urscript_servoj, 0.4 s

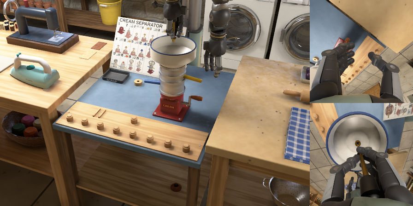R joints 114 -11 -109 82 -68 34 10, 440 135 405, -14 1 -99, -99 9 14, 5, tips 0 -12 144, 23 -2 144, 0 11 147, -23 0 144. L joints 110 53 -127 107 -67 6 -9, 495 334 296, -1 0 -100, 86 51 -1, 34, tips 0 26 145, 23 -25 147, 0 -25 147, -23 -25 147. Torso joints 867. Base. Camera 1735 573 1010, -76 -31 -58, -37 93 -1
servoj([1.9886, -0.1924, -1.9001, 1.4338, -1.1953, 0.5981, 0.1663]) # right
rq_move(245) # right
set_thumb([0.000, -0.012, 0.144]) # right
set_index([0.023, -0.002, 0.144]) # right
set_middle([0.000, 0.011, 0.147]) # right
set_ring([-0.023, 0.000, 0.144]) # right
servoj([1.9246, 0.9280, -2.2184, 1.8608, -1.1743, 0.1043, -0.1523]) # left
rq_move(187) # left
set_thumb([0.000, 0.026, 0.145]) # left
set_index([0.023, -0.025, 0.147]) # left
set_middle([0.000, -0.025, 0.147]) # left
set_ring([-0.023, -0.025, 0.147]) # left
set_torso([0.867])
set_base([0.000, 0.000, 0.0000])

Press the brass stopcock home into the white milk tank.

servoj([1.9735, -0.1907, -1.9052, 1.4443, -1.1846, 0.5709, 0.1757]) # right
rq_move(255) # right
set_thumb([0.000, -0.003, 0.141]) # right
set_index([0.023, -0.002, 0.143]) # right
set_middle([0.000, -0.002, 0.142]) # right
servoj([1.9242, 0.9282, -2.2187, 1.8596, -1.1741, 0.1049, -0.1534]) # left
set_middle([0.000, -0.026, 0.147]) # left
set_ring([-0.023, -0.025, 0.146]) # left
